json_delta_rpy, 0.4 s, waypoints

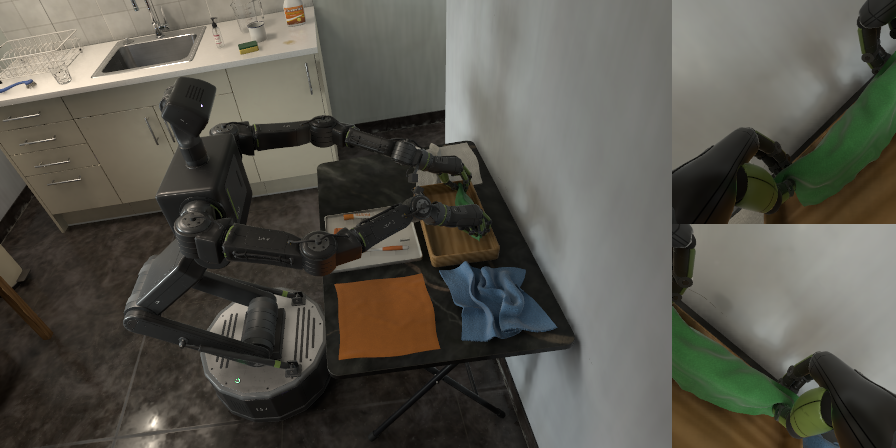R 780 -109 63, 41 -1 -91, 91 11 41, 2, tips 16 41 123, 24 58 125, 7 58 125, -10 43 56, -22 42 51. L 772 103 62, 40 0 -91, -91 14 -40, 2, tips 16 -40 123, 24 -58 125, 6 -57 125, -11 -43 56, -22 -42 51. Base. Camera 513 -1090 1029, -10 74 -66, 99 0 -15

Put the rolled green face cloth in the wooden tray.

{"right": {"position": {"x": -4.7, "y": -0.7, "z": -13.0}, "grip": 0.00, "thumb": {"thumb_x": 0.8, "thumb_y": 10.4, "thumb_z": -3.7}, "index": {"index_x": -1.4, "index_y": -7.7, "index_z": -2.9}, "middle": {"middle_x": -0.6, "middle_y": -5.4, "middle_z": -2.7}, "ring": {"ring_x": -0.2, "ring_y": 0.3, "ring_z": 0.4}, "little": {"little_x": 0.3, "little_y": -0.7, "little_z": 0.2}}, "left": {"position": {"x": -5.5, "y": -0.1, "z": -13.4}, "grip": 0.00, "thumb": {"thumb_x": 0.8, "thumb_y": -11.4, "thumb_z": -4.2}, "index": {"index_x": -1.6, "index_y": 7.6, "index_z": -2.8}, "middle": {"middle_x": 0.0, "middle_y": 6.3, "middle_z": -3.1}, "ring": {"ring_x": -0.2, "ring_y": -0.2, "ring_z": -0.3}, "little": {"little_x": 0.4, "little_y": 0.2, "little_z": 0.7}}, "base": {"forward": 0.1, "left": 0.0, "turn_left": 0.0}}
